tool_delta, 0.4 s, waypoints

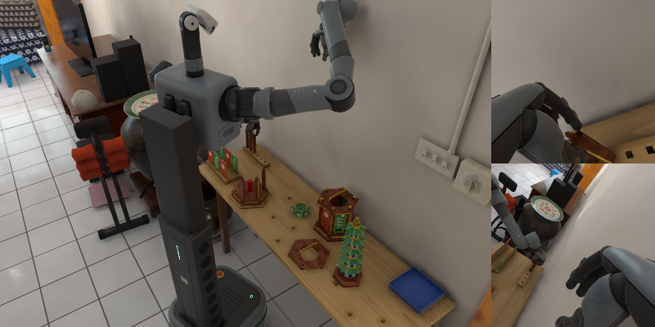R 271 595 1515, 1 100 0, -44 0 90, 38, tips 17 20 123, 26 74 125, 6 74 124, -13 40 67. L -8 1194 1894, 0 100 0, -65 0 -76, 12, tips 16 -27 124, 25 -66 125, 6 -44 75, -13 -40 66. Base. Camera 1345, -3 59 80, 100 4 0

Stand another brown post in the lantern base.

R500500500500500500501t500500500i500500500m500499500r500500500 L500500500500500500488t501491500i500509500m500500500r500500500 B500500500
